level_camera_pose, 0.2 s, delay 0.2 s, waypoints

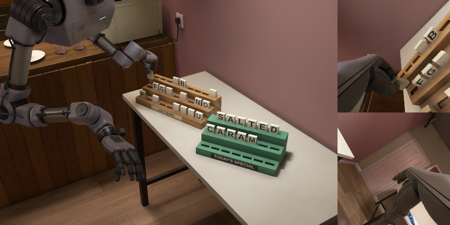R -153 751 867, 10 79 -60, 69 -49 -53, 96, tips 15 -12 123, 26 105 124, 5 106 125, -16 106 122, -40 102 103. L -128 798 1732, -13 93 35, -68 18 -72, 8, tips 15 -36 124, 21 -59 125, 5 -58 125, -12 -41 58, -27 -39 54. Base. Camera 965, -2 52 86, 100 4 0
R462688467510579440569451447096t500500500i500500500m500500500r500500500l500500500 L468699683487593535432518428008t500500500i500500500m500500500r500500500l500500500 B500500500

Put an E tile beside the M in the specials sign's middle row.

R462688467511579440569451447096 L481687665497595531409510459000t501490497i500505499m500505498r500499498l500499499 B500499500
